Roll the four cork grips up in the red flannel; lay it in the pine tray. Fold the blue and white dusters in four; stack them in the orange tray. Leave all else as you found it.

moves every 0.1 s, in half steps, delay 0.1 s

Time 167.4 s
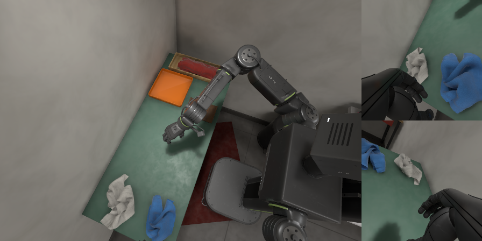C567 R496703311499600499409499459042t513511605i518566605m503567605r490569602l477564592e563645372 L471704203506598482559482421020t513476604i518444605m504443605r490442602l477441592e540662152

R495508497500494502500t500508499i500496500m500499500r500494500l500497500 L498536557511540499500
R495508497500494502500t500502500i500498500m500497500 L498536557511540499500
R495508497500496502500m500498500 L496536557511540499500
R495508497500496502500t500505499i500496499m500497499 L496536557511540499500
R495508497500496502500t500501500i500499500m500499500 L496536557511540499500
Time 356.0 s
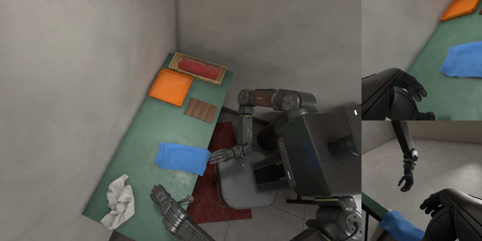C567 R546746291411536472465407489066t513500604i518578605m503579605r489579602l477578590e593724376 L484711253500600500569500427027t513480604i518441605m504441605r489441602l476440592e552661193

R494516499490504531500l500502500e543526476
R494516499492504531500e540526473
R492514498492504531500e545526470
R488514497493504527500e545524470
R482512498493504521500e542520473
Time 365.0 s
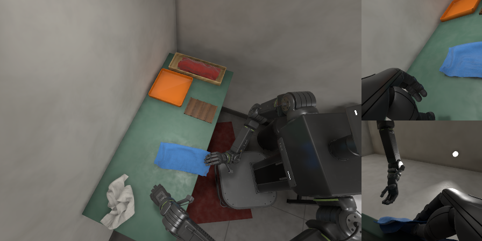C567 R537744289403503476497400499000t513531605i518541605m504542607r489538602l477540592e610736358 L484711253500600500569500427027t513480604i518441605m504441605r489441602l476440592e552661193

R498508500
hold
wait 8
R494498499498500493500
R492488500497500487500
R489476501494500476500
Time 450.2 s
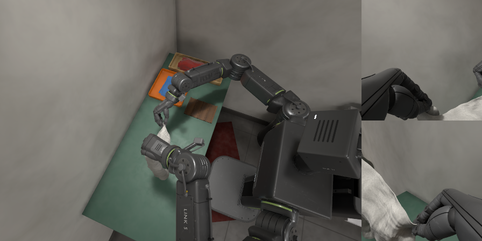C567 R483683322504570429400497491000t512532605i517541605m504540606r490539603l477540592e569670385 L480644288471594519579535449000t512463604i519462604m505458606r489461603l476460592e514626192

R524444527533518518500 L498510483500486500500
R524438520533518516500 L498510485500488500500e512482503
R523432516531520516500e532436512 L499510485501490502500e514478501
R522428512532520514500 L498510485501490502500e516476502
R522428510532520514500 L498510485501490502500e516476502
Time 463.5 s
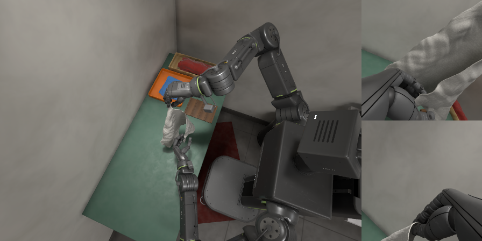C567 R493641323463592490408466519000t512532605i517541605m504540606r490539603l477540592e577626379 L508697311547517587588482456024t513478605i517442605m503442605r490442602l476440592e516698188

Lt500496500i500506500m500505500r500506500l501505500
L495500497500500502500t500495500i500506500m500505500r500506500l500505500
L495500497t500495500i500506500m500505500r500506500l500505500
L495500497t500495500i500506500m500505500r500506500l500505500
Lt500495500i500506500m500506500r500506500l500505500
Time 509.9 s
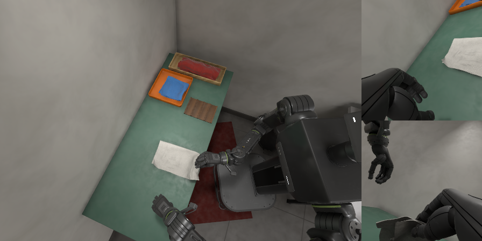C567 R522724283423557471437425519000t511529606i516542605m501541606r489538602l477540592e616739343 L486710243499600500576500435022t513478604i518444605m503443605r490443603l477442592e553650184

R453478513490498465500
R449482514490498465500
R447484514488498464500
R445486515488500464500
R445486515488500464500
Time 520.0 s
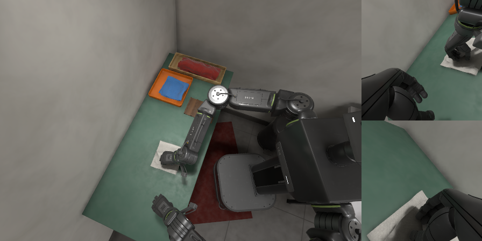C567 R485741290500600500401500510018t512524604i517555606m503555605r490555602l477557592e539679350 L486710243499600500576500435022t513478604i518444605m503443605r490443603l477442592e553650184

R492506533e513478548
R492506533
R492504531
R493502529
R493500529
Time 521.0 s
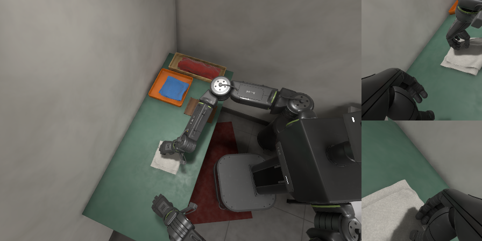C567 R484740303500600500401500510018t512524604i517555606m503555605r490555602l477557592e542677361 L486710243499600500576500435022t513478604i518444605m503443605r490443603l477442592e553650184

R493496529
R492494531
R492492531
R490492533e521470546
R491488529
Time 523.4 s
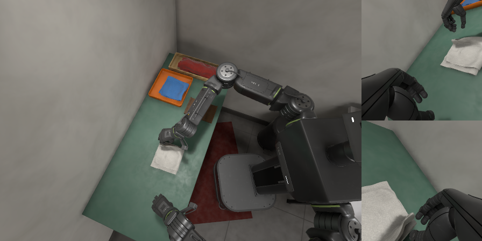C567 R484725314500600500400500502018t512524604i517555606m503555605r490555602l477557592e547668372 L486710243499600500576500435022t513478604i518444605m503443605r490443603l477442592e553650184

R488508489
R481510477498502500500
R473514458498504500500
R466518446498506500500
R466524446
R468530455500504500500e486496474
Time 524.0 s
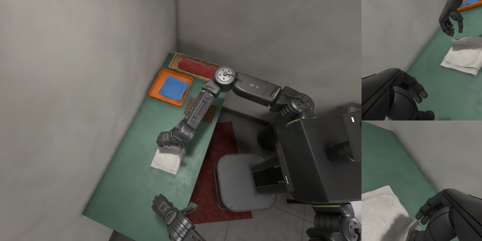C567 R482727309500600499400500503018t512524604i517555606m503555605r490555602l477557592e545670367 L486710243499600500576500435022t513478604i518444605m503443605r490443603l477442592e553650184

R473536469
R478540480
R480542489
R483544494
R486542499
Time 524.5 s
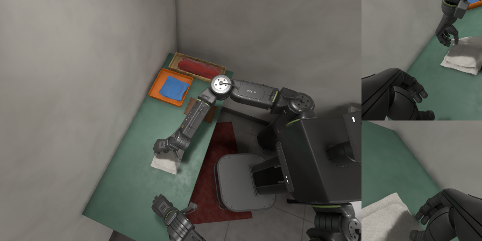C567 R477733303500600499400500505018t512524604i517555606m503555605r490555602l477557592e541673359 L486710243499600500576500435022t513478604i518444605m503443605r490443603l477442592e553650184

R489538503
R495530513
R499524520
R502520527
R503518530
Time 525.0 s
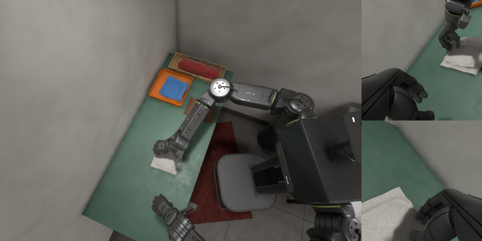C567 R477739304500600499400500505018t512524604i517555606m503555605r490555602l477557592e541676358 L486710243499600500576500435022t513478604i518444605m503443605r490443603l477442592e553650184

R503516530500500498500
R503514528
R503512521
R502510519
hold
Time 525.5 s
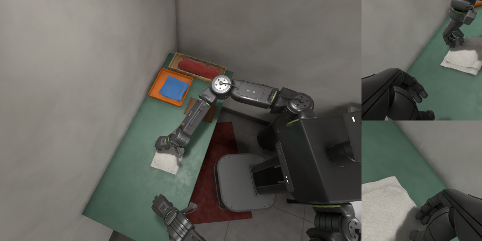C567 R478741310500600499400500505018t512524604i517555606m503555605r490555602l477557592e544677363 L486710243499600500576500435022t513478604i518444605m503443605r490443603l477442592e553650184

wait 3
R494506501
hold
R494508501
R494510499
R494510499
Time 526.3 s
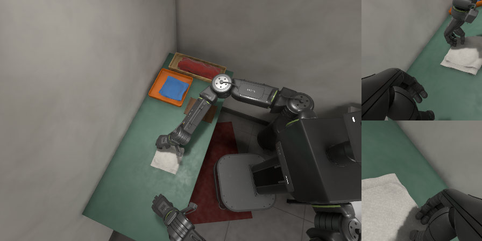C567 R479742311500600499400500505018t512524604i517555606m503555605r490555602l477557592e544677364 L486710243499600500576500435022t513478604i518444605m503443605r490443603l477442592e553650184

R494510499
R494510499
hold
Rr499500500
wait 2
R498508500
R505508497
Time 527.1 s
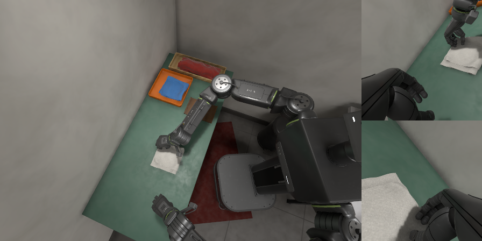C567 R479742311500600499400500505018t512524604i517555605m503554605r489555602l477557592e544678364 L486710243499600500576500435022t513478604i518444605m503443605r490443603l477442592e553650184

R514508493
R523508489
R532508485500502498500i501499500
R537508484
R539508483
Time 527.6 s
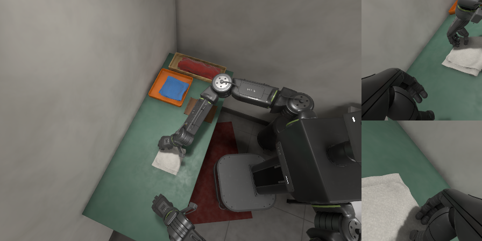C567 R483742310500600500400500505018t512524604i518555605m503554605r489555602l477557592e545678365 L486710243499600500576500435022t513478604i518444605m503443605r490443603l477442592e553650184

R539508485
R539508485
R539508485i500500499
R539508485
R537508484500502498500i499500500
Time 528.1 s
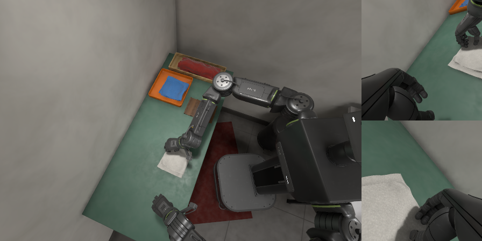C567 R492742307500600500400500506018t512524604i518554605m504554605r489555602l477557592e546679368 L486710243499600500576500435022t513478604i518444605m503443605r490443603l477442592e553650184

R537508484m499501500
R537508484
R539508485
R537508484
R537508484500502498500
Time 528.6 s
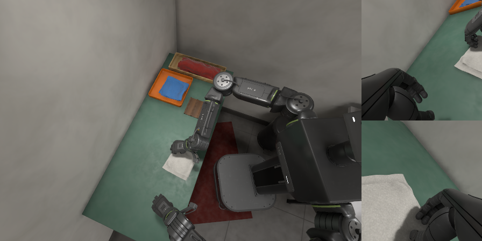C567 R500743304500600500400500507018t513524604i517555605m503555605r489555602l477557592e547680369 L486710243499600500576500435022t513478604i518444605m503443605r490443603l477442592e553650184

R537508484m501500500
R539508485
R539508485i500499500
R534508486
R528508488i501498500m500499501
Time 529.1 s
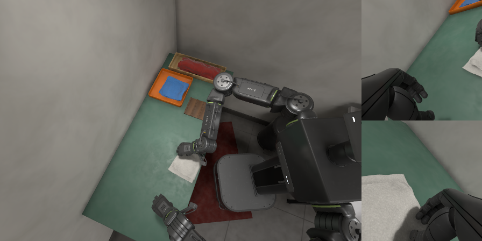C567 R508743301500600500400500508018t513524604i517555605m503555605r489555602l477557592e548681369 L486710243499600500576500435022t513478604i518444605m503443605r490443603l477442592e553650184

R518508492
R510508494
hold
hold
hold
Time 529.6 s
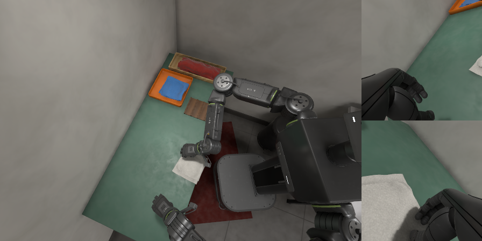C567 R512743300500600500400500508017t513524604i518553605m503554605r489555602l477557592e548682369 L486710243499600500576500435022t513478604i518444605m503443605r490443603l477442592e553650184

Rm500501500
R500510498i500500499
R503508497500496498500
R507508496500492498500i499501500
R510508494500488498500
R510508494500488500500
R510508494500486500500
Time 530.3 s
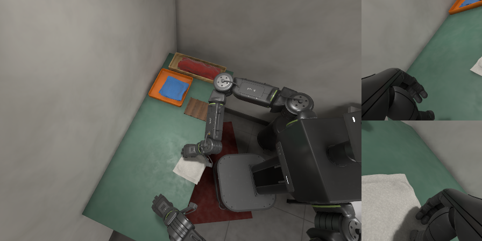C567 R514743299500600500400500504018t513524604i517555605m503555605r489555602l477557592e548682369 L486710243499600500576500435022t513478604i518444605m503443605r490443603l477442592e553650184

R510508494499488498500
R508508494499490498500
Ri501499500
hold
hold
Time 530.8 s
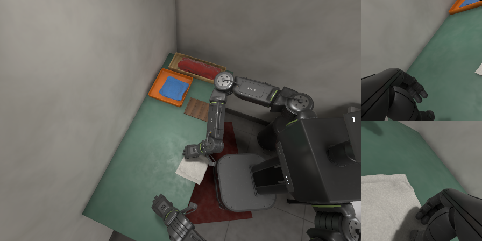C567 R516743298500600500400500497018t513524604i518554605m503555605r489555602l477557592e549682371 L486710243499600500576500435022t513478604i518444605m503443605r490443603l477442592e553650184

hold
R499496498499494504500t500494500i500507500m500507500r501506500l500506500
R503488497500488510500t500489500i500514500m500514500r501510500l500511500
R505472495500478518500t500484500i500521499m500521499r500514500l500515500
R508462492498472524500i500513500m500513500r500512500l500510500
R513458489495470528500i500504500m500504500
R520464484495470530500t500497500l500502500
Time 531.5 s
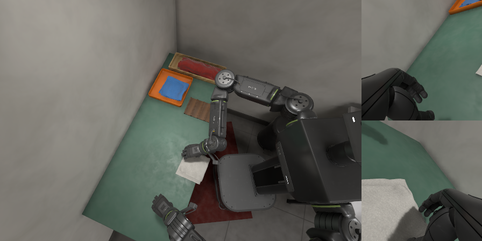C567 R516738298492600499401492487051t512510605i518573605m503574605r489569602l477572592e551680373 L486710243499600500576500435022t513478604i518444605m503443605r490443603l477442592e553650184

R530474481492472531500
R539484477490474533500l500501500
R541490475487474534500e527516523
R544492474487476534500e528524521
R543496476487480536500e525530514
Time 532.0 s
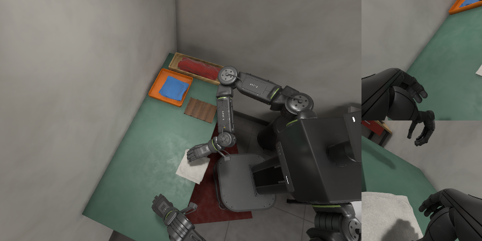C567 R522732294470595490410469470053t512507605i518572605m503573605r490572602l477574592e555681379 L486710243499600500576500435022t513478604i518444605m503443605r490443603l477442592e553650184

R545502478487486536500e529546509
R544508480487492536500e534564504
R544512482485498535500e543582500
R543516484485502537500e552592496
R541516483483504537500e558594492
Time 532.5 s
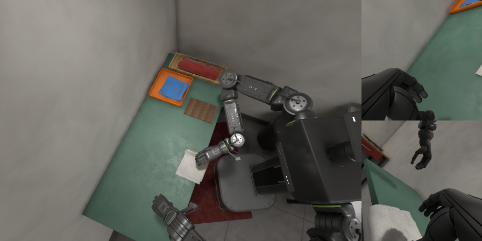C567 R531731289449583478424444465053t512507605i518572605m503573605r490572602l477574592e560690380 L486710243499600500576500435022t513478604i518444605m503443605r490443603l477442592e553650184

R541520485485506537500e561592488
R537524484485506535500e563588485
R534530486487508534500e569586480
R530534487488510532500e576584477
R528536488490512533500e582582475
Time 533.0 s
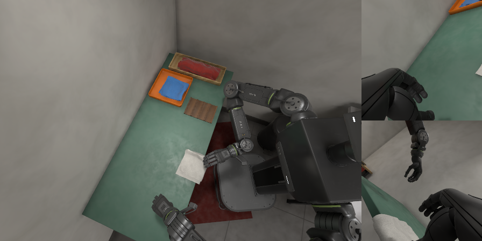C567 R539733286429565472440424476053t512507605i518572605m503573605r490572602l477574592e570707377 L486710243499600500576500435022t513478604i518444605m503443605r490443603l477442592e553650184

R528538488490512533500e587578474
R523538489490512531500e587570472
R517538490490512531500e583562471
R509536490491512529500e578554468
R502536490493512527500e574548467
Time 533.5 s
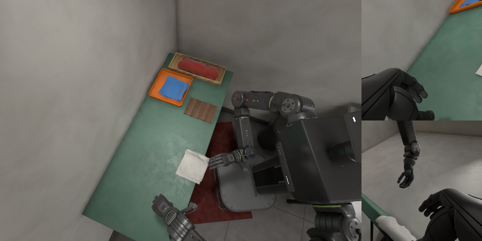C567 R544739284414545474457411487053t512507605i518572605m503573605r490572602l477574592e585722371 L486710243499600500576500435022t513478604i518444605m503443605r490443603l477442592e553650184

R498536491495512528500e573542464
R498536493495510528500e571540464
R497532495494510523500e566532467
R497526495496508517500e556524475
R497518497e541514485
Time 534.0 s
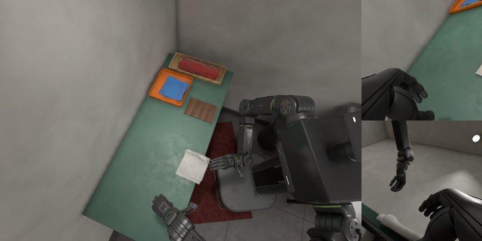C567 R544745283405526480475403494053t512507605i518572605m503573605r490572602l477574592e596731363 L486710243499600500576500435022t513478604i518444605m503443605r490443603l477442592e553650184

hold
hold
hold
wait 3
R500504498
hold
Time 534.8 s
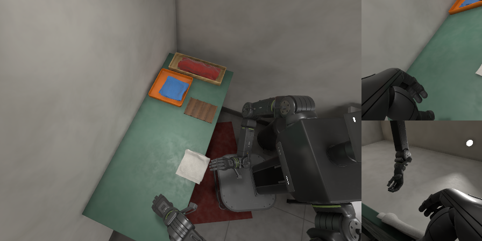C567 R544746283404522482479402496053t512507605i518572605m503572605r490572602l477574592e600733360 L486710243499600500576500435022t513478604i518444605m503443605r490443603l477442592e553650184

hold
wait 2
R492506498500500502500
R484506498e522502501
R474506498e528504497
R466506496500502502500e531508493
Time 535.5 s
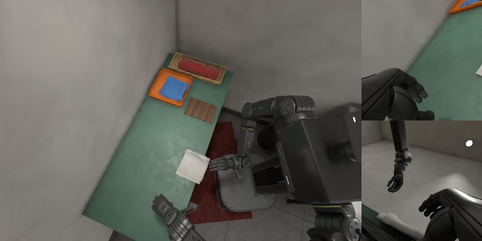C567 R544746282404521482479402496053t512507605i518572605m503572605r490572602l477574592e600733359 L486710243499600500576500435022t513478604i518444605m503443605r490443603l477442592e553650184

R460504494499502504500e530508489
R458506494501502504500e529510484
R458504494501502504500e529508484
R458506496501502504500e529508484
R464506495e526508488
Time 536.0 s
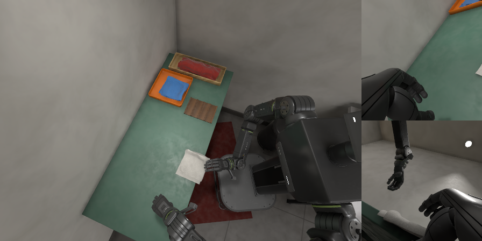C567 R536746281403518483482402496053t512507605i518572605m503572605r490572602l477574592e603735355 L486710243499600500576500435022t513478604i518444605m503443605r490443603l477442592e553650184

R472506497500502502500e525506492
R482506498e521502499
hold
hold
hold
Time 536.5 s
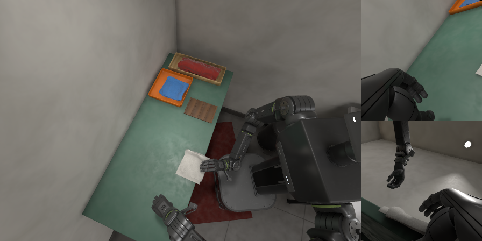C567 R531746281403517484483401497053t512507605i518572605m503572605r490572602l477574592e604736351 L486710243499600500576500435022t513478604i518444605m503443605r490443603l477442592e553650184

Rt500503500i500497500m500497500r500497500l500497500
R500504498t500505500i500495500m500495500r500495500l500495500e531500510
R500502498i500495500m500495500r500495500e537502507
R502502499t500504500i500495500m500495500r500495500l500496500e540502506
R502502500t500504500i500495500m500495500r500495500l500496500e535500509
R502502499t500504500i500495500m500495500r500495500l500496500
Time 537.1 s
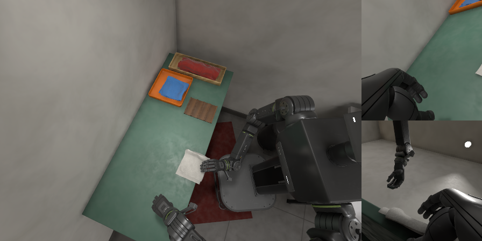C567 R532746281403517484483401497041t513512605i518566605m503566605r490566602l477568592e606737350 L486710243499600500576500435022t513478604i518444605m503443605r490443603l477442592e553650184

Rt500504500i500495500m500495500r500495500l500496500
R502502499t500504500i500495500m500495500r500495500l500496500
Rt500504500i500495500m500495500r500495500l500496500
Rt500505500i500495500m500495500r500495500l500495500
R500504500t500505500i500495500m500495500r500495500l500495500
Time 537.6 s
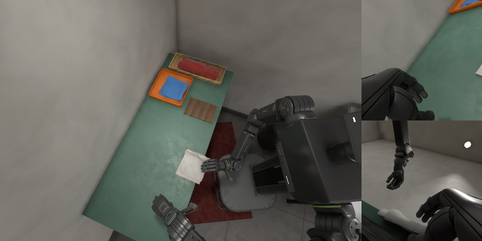C567 R532746281403517484483401497027t513518605i518558605m503558605r490558602l477561592e608737350 L486710243499600500576500435022t513478604i518444605m503443605r490443603l477442592e553650184

R498502500t500505500i500495500m500495500r500495500l500495500
Rt500505500i500495500m500495500r500495500l500495500
R498502500t500505500i500495500m500495500r500495500l500495500
R498502500t500505500i500495500m500495500r500495500l500495500
Rt500505500i500495500m500495500r500495500l500495500
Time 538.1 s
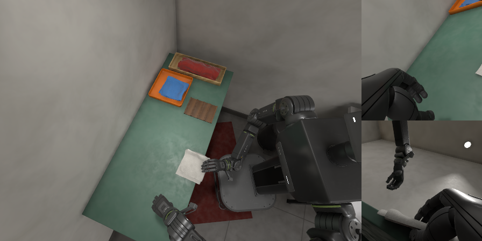C567 R532745281403517484483401497012t513525605i518550605m503550605r490550602l477553592e608737351 L486710243499600500576500435022t513478604i518444605m503443605r490443603l477442592e553650184

Rt500505500i500495500m500495500r500495500l500495500
R498504500t500506500i500494500m500495500r500495500l500495500
Rt500506500i500494500m500495500r500495500l500495500
Rt500507499i500493498m500494499r500494500l500494500
Rt500504499m500493499l500494500
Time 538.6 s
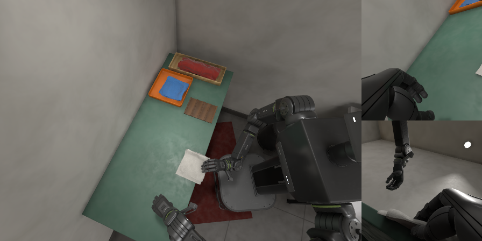C567 R533745281403517484483401497002t513530606i519545606m503544606r489543603l477545592e608737351 L486710243499600500576500435022t513478604i518444605m503443605r490443603l477442592e553650184

Rt501512496i498492497m500496498
Rt502521492i498488495m501494496
Rt503527489i498486494m501493495
hold
hold
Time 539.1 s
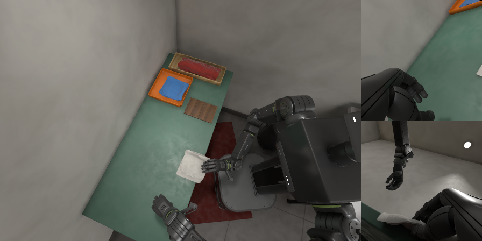C567 R533745281403517484483401497000t513531605i522542606m503544606r489541604l477540592e608737351 L486710243499600500576500435022t513478604i518444605m503443605r490443603l477442592e553650184

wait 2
Re534498504
Re548500497
R498502500499500498500e555500495
R496496499497500495500e549500502
R496486501496500493500r501494497e543496509
